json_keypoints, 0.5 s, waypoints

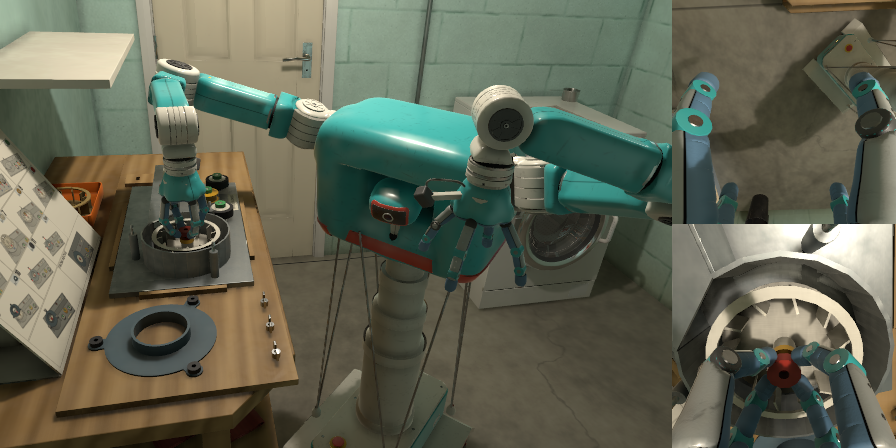R 436 -294 83, 0 0 -100, 25 97 0, 22, tips 0 -17 123, 17 0 123, 0 18 123, -18 0 123. L 394 262 209, 0 0 -100, 0 -100 0, 126, tips 0 73 123, 73 0 123, 0 -73 123, -73 0 123. Base. Camera 1054 435 603, -75 -46 -47, -55 83 6
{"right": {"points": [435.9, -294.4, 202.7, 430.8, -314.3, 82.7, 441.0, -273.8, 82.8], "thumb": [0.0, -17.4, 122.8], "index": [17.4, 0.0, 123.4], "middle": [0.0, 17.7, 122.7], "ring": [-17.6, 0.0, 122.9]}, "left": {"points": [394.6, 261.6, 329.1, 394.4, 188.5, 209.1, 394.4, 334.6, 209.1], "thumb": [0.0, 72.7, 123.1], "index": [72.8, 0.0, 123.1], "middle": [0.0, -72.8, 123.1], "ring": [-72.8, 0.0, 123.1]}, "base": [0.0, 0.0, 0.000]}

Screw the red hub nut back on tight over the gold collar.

{"right": {"points": [436.1, -294.5, 202.9, 440.5, -319.0, 82.8, 431.9, -269.1, 83.0], "thumb": [0.0, -21.6, 123.0], "index": [21.6, 0.0, 123.8], "middle": [0.0, 22.0, 123.0], "ring": [-21.8, 0.0, 123.4]}, "left": {"points": [394.4, 261.6, 329.1, 394.3, 188.5, 209.2, 394.2, 334.6, 209.1]}}
